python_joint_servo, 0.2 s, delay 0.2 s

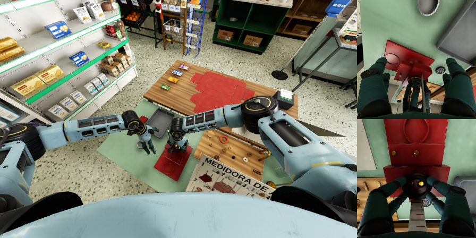R joints 72 9 -118 83 -107 58 -157, 384 -3 116, 0 0 -100, 49 87 0, 39, tips 19 -27 131, 19 28 131, -19 28 131, -19 -27 131. L joints 61 49 -96 104 -108 56 53, 397 138 160, -2 -26 -97, 100 -6 0, 112, tips 19 66 131, 19 -66 131, -19 -66 131, -19 66 131. Torso joints 873. Base. Camera 125 0 800, 55 -1 -84, -2 -100 0
right.servo_j([1.252, 0.159, -2.058, 1.456, -1.875, 1.018, -2.733])
right.gripper.move(0.039)
right.move_thumb(0.019, -0.027, 0.131)
right.move_index(0.019, 0.028, 0.131)
right.move_middle(-0.019, 0.028, 0.131)
right.move_ring(-0.019, -0.027, 0.131)
left.servo_j([1.059, 0.857, -1.683, 1.816, -1.881, 0.974, 0.933])
left.gripper.move(0.112)
left.move_thumb(0.019, 0.066, 0.131)
left.move_index(0.019, -0.066, 0.131)
left.move_middle(-0.019, -0.066, 0.131)
left.move_ring(-0.019, 0.066, 0.131)
torso.move(0.873)
base.move(0.000, 0.000, 0.000)

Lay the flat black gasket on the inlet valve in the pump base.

right.gripper.move(0.049)
right.move_thumb(0.019, -0.032, 0.131)
right.move_index(0.019, 0.033, 0.131)
right.move_middle(-0.019, 0.033, 0.131)
right.move_ring(-0.019, -0.032, 0.131)
